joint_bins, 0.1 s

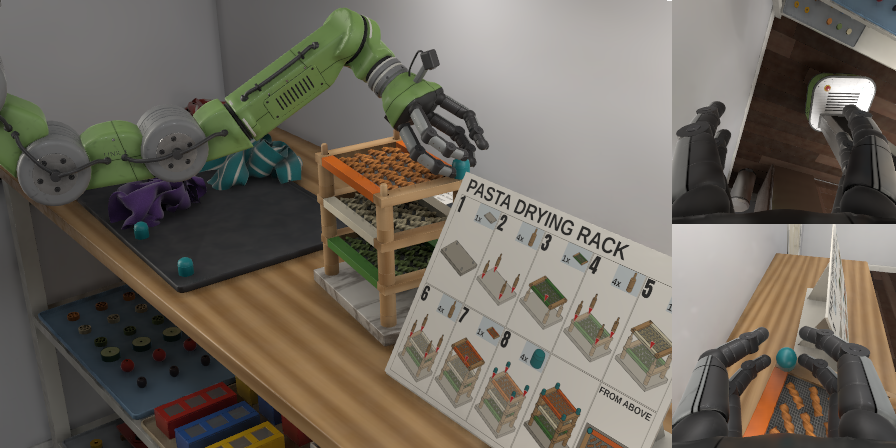R joints 36 36 43 41 103 103 -73, 510 -730 262, -8 -82 -57, -100 9 0, 33, tips 18 -24 147, 18 25 147, -18 25 147, -18 -24 147. L joints 55 -51 91 78 107 163 141, 246 436 68, 0 0 -100, 0 -100 0, 126, tips 18 74 147, 18 -74 147, -18 -74 147, -18 74 147. Torso joints 695. Base. Camera -744 -1438 803, 73 55 -41, 58 -81 -5

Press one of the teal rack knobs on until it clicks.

128 128 128 127 126 129 129 47 128 130 128 128 127 128 128 126 128 128 130 128 128 128 128 128 128 128 128 255 128 128 128 128 128 128 128 128 128 128 128 128 128 128 128 128
